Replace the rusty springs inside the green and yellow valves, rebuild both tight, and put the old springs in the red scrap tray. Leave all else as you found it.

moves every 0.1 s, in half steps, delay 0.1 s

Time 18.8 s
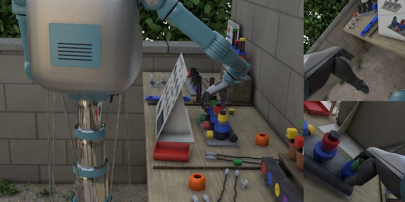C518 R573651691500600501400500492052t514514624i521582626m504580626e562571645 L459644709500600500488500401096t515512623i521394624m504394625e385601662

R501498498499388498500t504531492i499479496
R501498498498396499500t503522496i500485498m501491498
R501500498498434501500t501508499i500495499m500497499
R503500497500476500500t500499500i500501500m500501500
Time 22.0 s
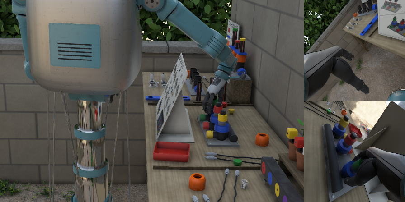C518 R573650691500600500422500438059t515511625i522586625m504585625e561571655 L459644708500600500488500401096t515512623i521394624m504394625e385601662

R500500500500612500500t500498500i499498500m501499500
R500500500502612499500t500501500e512494406
R502500499502612499500
R500498500500612500500t500502500i500498500m500497500
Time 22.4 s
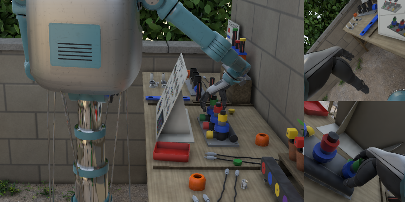C518 R573651691500600499400500505066t516506625i521587625m504587625e563571639 L459644708500600500488500401096t515512623i521394624m504394625e385601662

R500500500500610500500t500504500i500495500m500495500
R500500500502604499500m500495500
R500498500504566499500t499504500i499500500m500499500
R500500500502516499500t499504500i500501500m500501500
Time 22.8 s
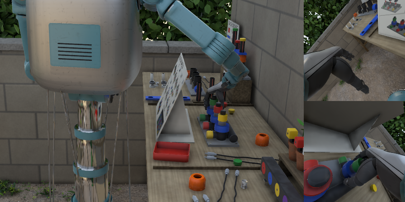C518 R573650690500600499443501582059t516510625i521584625m504583626e561569618 L459644708500600500488500401096t515512623i521394624m504394625e385601662

R501502502500456500500t500504500
R498502501500412500500i500497500m500498500
R499500502500392500500t501517498i500487499m500492499
R500498500500388500500t502534491i499476496m500487497
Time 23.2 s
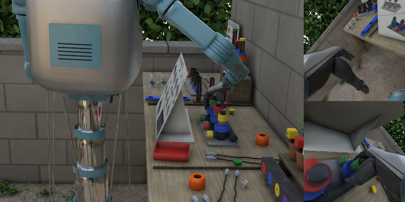C518 R573651690500600499426501568056t515513625i521585625m504584626e562570623 L459644708500600500488500401096t515512623i521394624m504394625e385601662

R500498500500388500500t504545484i499469493m500483495
R500498500500388500500t503542486i499471494m500485496
R499498498500388500500t503539487m501484496
R499498498498388501500t502533491i500476496m501486497
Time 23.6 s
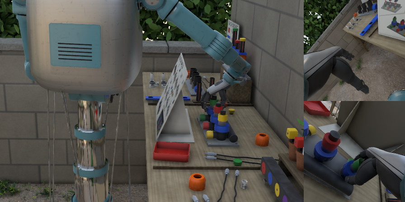C518 R573651691500600501400500492050t515516624i521582625m503581625e563571645 L459644708500600500488500401096t515512623i521394624m504394625e386601662

R499498498498388499500t502526494i500481497m501489498
R499498498499396498500t502517497i500488499m501493499
R501498498500434500500t501506500i500496500m500498500
R501498498t500501500i500501500m500501500
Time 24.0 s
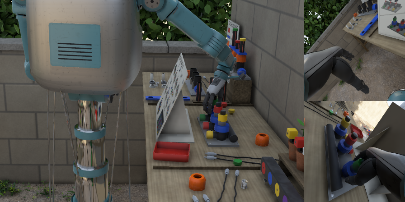C518 R573650691501600500438501422051t514515624i521582625m504581625e561570656 L459644709500600500488500401096t515512623i521394624m504394625e386601662

Rt501500500i500502500m500502500
Rt501500500i500503500m500502500
Rt501499500m500503500
Rt501495500i500505500m500505500
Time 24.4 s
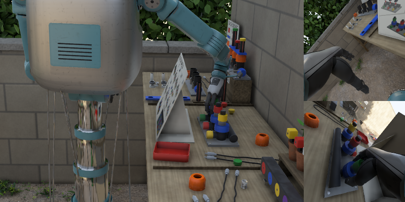C518 R573650691500600500447500415056t514512625i521584625m504583625e561570656 L459644708500600500488500401096t515512623i521394624m504394625e386601662

Rt502492499i500505500m500505500
R500500500500514500500t501494500i500502500m500502500
R500500500500554500500t501498500i500499500m500499500
R498502501500592500500t500502500i500497500
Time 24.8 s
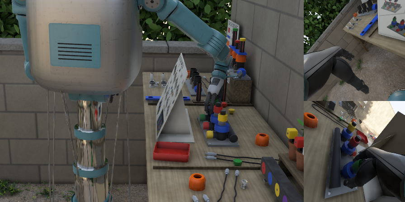C518 R573650690500600500443500418067t515506624i521588625m504588625e561570656 L459644708500600500488500401096t515512623i521394624m504394625e385601662

R500502500500610500500i500498500
R500500500502612499500
R500498500502612499500e515494417
R500500500501610502500
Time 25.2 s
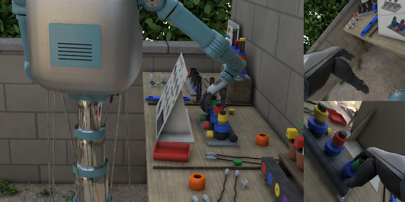C518 R573650691501600500402501479064t515507624i521586625m504586626e562571648 L459644708500600500488500401096t515512623i521394624m504394625e385601662

R500500500501610502500
R500500500502612499500t500504500i500496500m500496500
R499498498502612499500t500505500i500495500m500495500
R498498499502596499500t500505500i500495500m500495500
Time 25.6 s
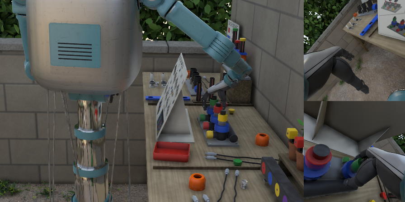C518 R573650691500600499418501557062t515508624i521585625m504585626e563569627 L459644708500600500488500401096t515512623i521394624m504394625e385600662

R500500500502554499500t500505500i500501500m500495500
R501502502502504499500t500506500i500496500m500497499
R500502500500448500500t501522496i499485498m501492498
R500502500500408500500t503538490i499473495m501487497
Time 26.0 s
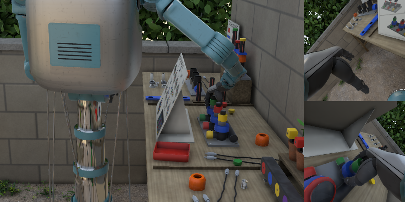C518 R573650691500600500448500586054t515513624i522584626m504581626e560568616 L459644708500600500488500401096t515512623i521394624m504394625e385600662

R500500500500390500500t504544485i499469493m501484496
R500500500500388500500t503540487i499472494m501485496
R499500498500388500500t503538489m501484497
R499500496499386498500t502530492i499477496m500487497
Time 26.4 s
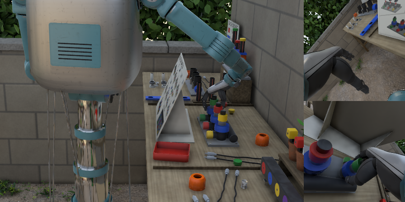C518 R573650691500600500404500528050t515516624i521582625m504581625e563570636 L459644708500600500488500401096t515512623i521394624m504394625e386600662

R499500496498386499500t502523496i499482498m500490499
R499500498498388501500t502516498i500488499m501493499
R501500498500390500500t502511498i500491499m501494499
R501500498500402500500t501507499i500495499m501497499
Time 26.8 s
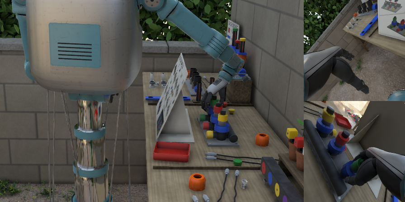C518 R573650691500600500415500448051t514515624i521581625m503580625e561570653 L459644709500600500488500401096t515512623i521394624m504394625e385600662

R501500498499444498500t500503500i500499500m500499500
Rt500501500i500501500m500501500
R503500497500500500500t501500500i500502500m500502500
R502500499500516500500t501500500i500502500m500502500
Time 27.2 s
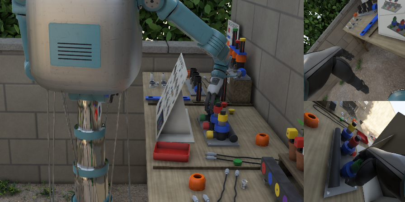C518 R573650691501600500447500415054t513512624i521582625m503581626e561570656 L459644708500600500488500401096t515512623i521394624m504394625e386600662

R500500500500556500500t501499500i500503500m500503500
R498502501502592501500t502493500i500507500m500507500
R498502501502610499500t502494500i500505500m500506500
R500500500500612500500t501496500i500501500m501503500e516496436
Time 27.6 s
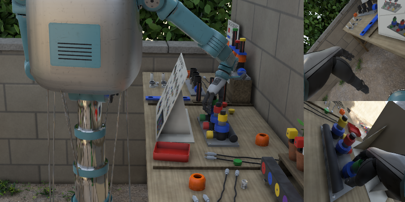C518 R573650691500600500420500440060t514510624i521586625m503585626e561570654 L459644708500600500488500401096t515512623i521394624m504394625e385600662

R500498500501612502500t501500500i500497500m501498500
R500500500502612501500t500501500
R500500500502610499500
R500498500500610500500t500504500i500496500m500497500
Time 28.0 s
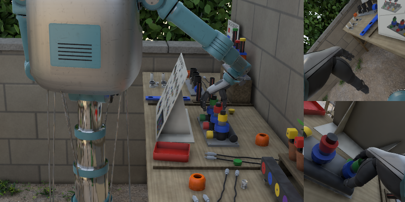C518 R573650690500600500402500520065t515507624i521586625m504587626e564570638 L459644708500600500488500401096t515512623i521394624m504394625e385601662

R500498500500612500500t500505500i500495500m500495500
R500500500502598499500t500505500i500495500m500495500
R501498502504556499500t500505500i499500500m500495500
R501500502502504499500t500501500i500499500m500499500
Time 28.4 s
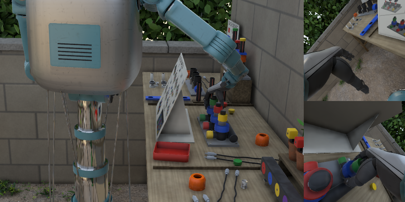C518 R573650690500600499445501583057t515511624i521584625m504583626e562567617 L459644708500600500488500401096t515512623i521394624m504394625e385601662

R501502502502448499500t501513499i500490500m500495499
R500502500500408500500t502531493i500478497m500489497
R498500501500390500500t504545485i499468493m500483496
R499500498500388500500t504543486i499470493m500485496
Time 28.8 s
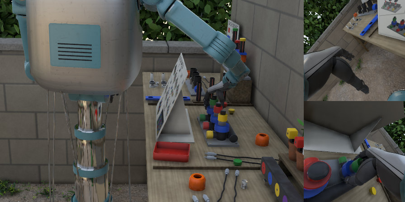C518 R573650691500600500424500565051t515515624i521582626m504581625e563569624 L459644708500600500488500401096t515512623i521394624m504394625e386601662

R499498498500388500500t504541486i499470493m501484496
R499498498500388500500t503534490i499474495m501487497
R499498496498386501500t503527494i499480497m501489498
R499498496498388499500t502519497i500485498m501492499
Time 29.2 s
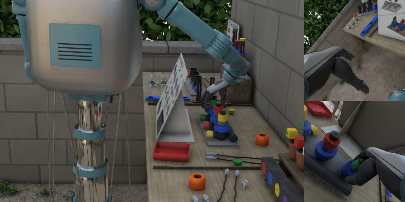C518 R573650691500600501401500487050t515516624i521582625m503580625e563570646 L459644709500600500488500401096t515512623i521394624m504394625e386601662

R501498496499388498500t502513498i500489499m501494499
R501498496500402500500t502508499i500493499m501496499
R503500497500444500500t501503500i500499500m500499500
R503500497t501501500i500501500m500501500
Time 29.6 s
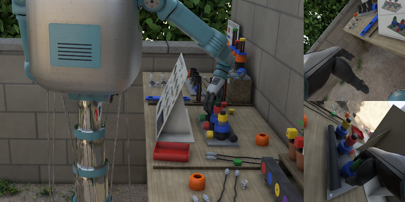C518 R572650691500600500440500420052t514514624i521581625m504580625e561570656 L459644708500600500488500401096t515512623i521394624m504394625e386601662

Rt501500500i500502500m500502500
Rt501500500i500502500m500502500
Rt501499500i500503500m500503500
Rt502493500i500507500m500507500
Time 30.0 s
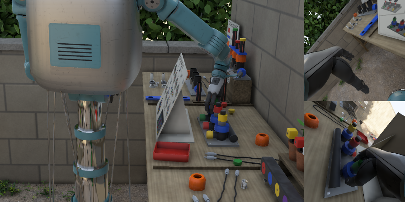C518 R573650690500600500446500416056t513512624i521583625m503583625e561570656 L459644708500600500488500401096t515512623i521394624m504394625e386601662

Rt502492500i500505500m500505500
R498500501500500500500t502495500i500501500m501502500
Rt501500500i500498500m501498500
R499500502t500502500i500497500
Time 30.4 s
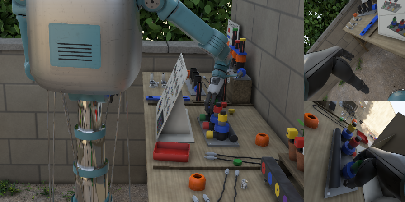C518 R573650690500600500446500416068t515505624i521589625m504588625e561570656 L459644708500600500488500401096t515512623i521394624m504394625e386601662

hold
hold
R500500500500546500500t500501500
R498500501500592500500
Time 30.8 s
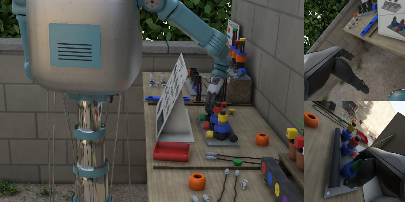C518 R573650691500600500446500416064t515507624i521586625m504586626e561570656 L459644708500600500488500401096t515512623i521394624m504394625e385601662

R499502498500610500500
R502502499500610500500e512496445
R502500499500612500500
R500498500502612499500
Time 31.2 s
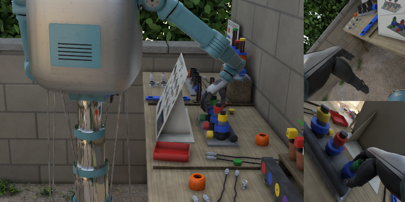C518 R573650691501600500403500474064t515507624i521586625m504586626e563570648 L459644708500600500488500401096t515512623i521394624m504394625e385601662

R500500500502610499500
R500500500502610499500t500503500i500497500m500497500
R498500501502612501500t500505500i500495500m500495500
R498498499502604501500t500505500m500495500e488482408
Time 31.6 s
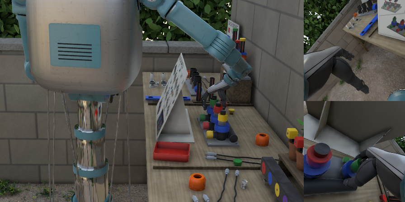C518 R573650691501600499411501545064t515507624i521586625m504586626e563569628 L459644708500600500488500401096t515512623i521394624m504394625e385601662

R499498498502564499500t500505500i501500500m500495500
R500500500502514499500t500501500i500499500m500499500
R501502502500458500500t501517498i500488499m500493498
R500502500500414500500t502535492i499476496m500488497
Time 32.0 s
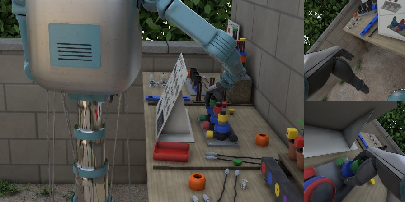C518 R573650691500600500450500586055t515512624i521583625m504582626e562566616 L459644708500600500488500401096t515512623i521394624m504394625e385601662

R500500500500392500500t504546484i499468492m500483495
R500500500500388500500t503542486i499471493m500485496
R498500501500386500500t503539488i499472494m501484497
R498500499500386500500t502532492i500476496m501487498
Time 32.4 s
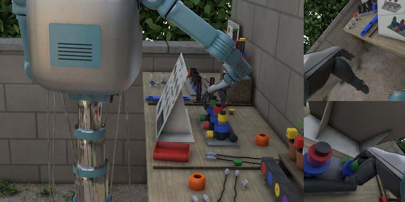C518 R573650691500600500409500542050t516516624i521581625m504580625e564569634 L459644708500600500488500401096t515512623i521394624m504394625e386601662

R499500498500388500500t501525494i500481497m501490498
R499500498498388499500t500517497i500487498m501492498
R499500498498388499500t500512498i500490499m501494499
R501498498500396500500t501508499i500494499m500496499
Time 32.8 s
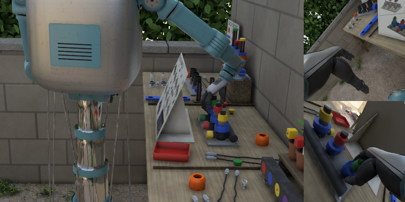C518 R572650691500600500413500451051t515514624i521581625m504580625e562570652 L459644708500600500488500401096t515512623i521394624m504394625e386601662

R502498499500436500500t501504500i500498500m500499500
R502500499t501501500i500501500m500501500
Rt501500500i500502500m500501500
R502500499500510500500t501500500i500502500m500502500
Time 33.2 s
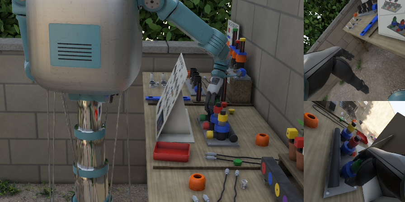C518 R572649691500600500446500416053t514512624i521581625m504580625e561570656 L459644708500600500488500401096t515512623i521394624m504394625e386601662

R502500499500548500500t501499500i500503500m500503500
R500500500502586499500t501494500i500505500m500506500
R500500500502606499500t501493500i500505500m500506500
R500500500500612500500t500496500i500502500m500503500
